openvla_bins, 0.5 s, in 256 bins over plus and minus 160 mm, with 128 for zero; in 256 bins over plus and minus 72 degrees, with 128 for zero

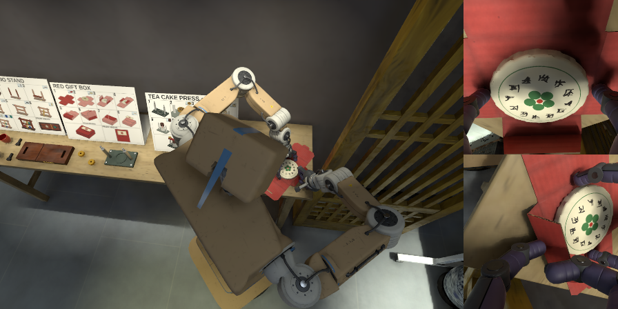R 311 117 1185, -14 9 99, -40 -91 3, 0, tips 0 -3 147, 0 12 108. L 261 63 1241, 28 64 72, 67 -67 33, 108, tips 0 63 146, 0 -62 147. Base. Camera 1148, -5 -48 -88

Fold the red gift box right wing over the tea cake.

116 116 128 128 126 124 0 128 129 127 128 128 128 128 128 128 128 128 128 189 128 128 128 128 128 128 128 128 128
